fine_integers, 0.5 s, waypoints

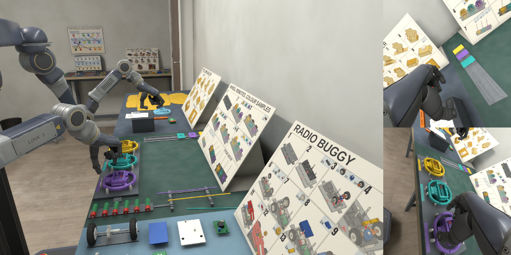R 342 -110 69, 2 3 -100, 60 80 4, 36, tips 15 11 124, 15 83 125, 6 43 74, -10 40 66, -21 39 60. L 506 333 123, 0 0 -100, -100 1 0, 24, tips 16 -20 106, 16 -74 107, 6 -44 74, -10 -40 66, -22 -39 60. Base. Camera 492 -911 473, 15 93 -34, 99 -17 -2
34248,-11002,6940,9889,29753,556,3650,1516,1140,12430,1535,8251,12507,611,4329,7443,-969,4018,6613,-2125,3912,5954,50604,33255,12263,22116,-22271,53,2375,1630,-1994,10613,1642,-7375,10750,641,-4362,7395,-955,-4042,6594,-2172,-3873,5977,0,0,0

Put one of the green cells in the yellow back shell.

31855,-27096,5182,232,31436,25,3668,1511,1163,12439,1498,8190,12530,612,4378,7424,-975,3995,6630,-2145,3920,5913,50608,33238,12307,22120,-22269,48,2373,1625,-1988,10617,1634,-7379,10744,642,-4363,7406,-955,-4049,6536,-2159,-3866,5975,11,-17,-2
